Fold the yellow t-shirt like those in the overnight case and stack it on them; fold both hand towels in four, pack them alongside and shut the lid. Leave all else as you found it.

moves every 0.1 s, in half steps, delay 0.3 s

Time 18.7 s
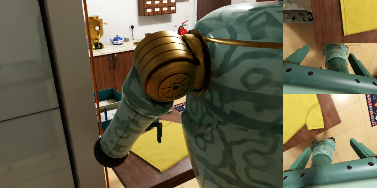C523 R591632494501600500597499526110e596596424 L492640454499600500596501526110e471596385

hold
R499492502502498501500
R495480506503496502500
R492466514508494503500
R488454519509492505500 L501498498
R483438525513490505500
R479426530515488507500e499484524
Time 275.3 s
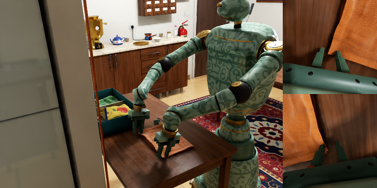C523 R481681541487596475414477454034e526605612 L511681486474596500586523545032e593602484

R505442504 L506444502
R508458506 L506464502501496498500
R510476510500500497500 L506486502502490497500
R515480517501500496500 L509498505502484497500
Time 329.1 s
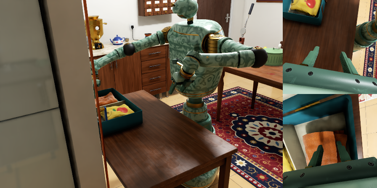C523 R405663641492597477452517586049e467593695 L535623544469586540588509547060e624576523

R518456496500498500504
R514468495
R508476499
R506488499500500497500
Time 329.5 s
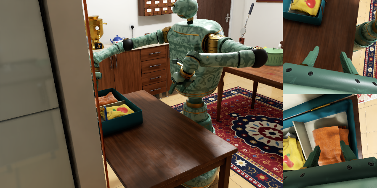C523 R409651640492597476452517586060e466587703 L535623544469586540588509547060e624576523

hold
hold
R501488493499500504500
R501474486497502510505
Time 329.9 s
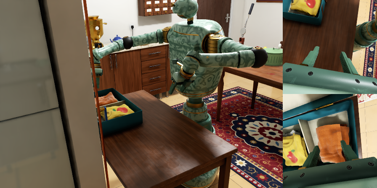C523 R411647639493597476451517586060e465586704 L535623544469586540588509547060e624576523

R502462478495502516500
R504452472492502519505
R504438462490502525500e498468516
R505426455489502530505
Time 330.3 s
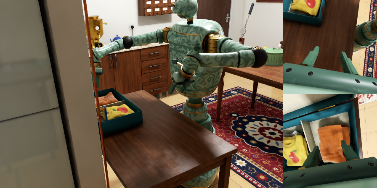C523 R411643637487596475451516586065e465584706 L535623544469586540588509547060e624576523

R506422454488502531500
R506422454488502531505
R504420452488502531500
R500424452489502530503
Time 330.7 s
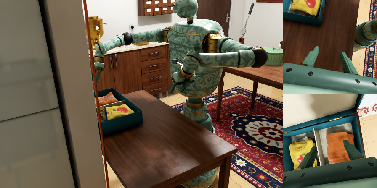C523 R412629628468590469450512586075e465577708 L535623544469586540588509547060e624575523

R492428448488504531500
R484432446488504531503
R480432444485504532500
R479432446485504532503e502484461
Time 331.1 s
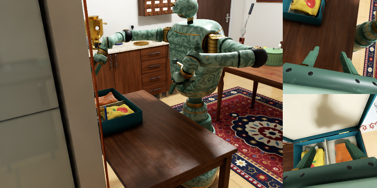C523 R412612618448577463449507586083e465572705 L535623544469586540588509547060e624575523

R479432446488504531500
R479434448488504531500
R482442455489504527500
R486452463490504523503
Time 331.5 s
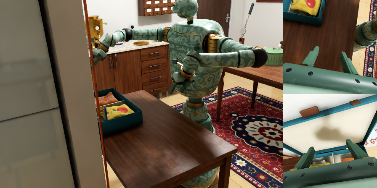C523 R407597606430558458451503587089e465569696 L535623544469586540588509547060e624575523

R491464473492502517500
R495474481494502511500
R496486492497500508500
hold
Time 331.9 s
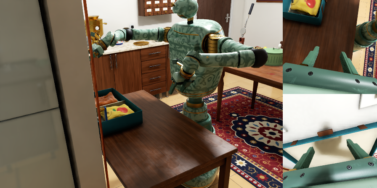C523 R403586596420541457453500588092e467568689 L535623544469586540588509547060e624575523

R500500503500500500500
hold
hold
R495502496499500502497
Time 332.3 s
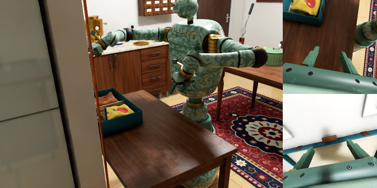C523 R402583594418537456453500588092e467568688 L535623544469586540588509547060e624575523

R486506492499500502495
R480512487500500503500
R476514481500500503496
R476516479500500503500
